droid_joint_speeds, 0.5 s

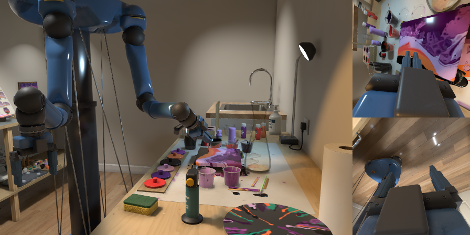R joints 45 9 104 0 -113 -45, 363 -499 132, 0 0 -100, 1 -100 0, 94. L joints -22 16 79 -50 -100 28, 541 211 128, 17 74 -65, 30 -67 -68, 9. Torso joints 757. Base. Camera 1161 -898 426, -58 80 -15, 81 59 -1

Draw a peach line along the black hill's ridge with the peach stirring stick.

[0.00, 0.00, 0.00, 0.00, 0.00, 0.00, 0.00, -0.02, -0.03, 0.05, 0.00, 0.02, -0.04, 1.00, 0.000, 0.000, 0.000, 0.000]
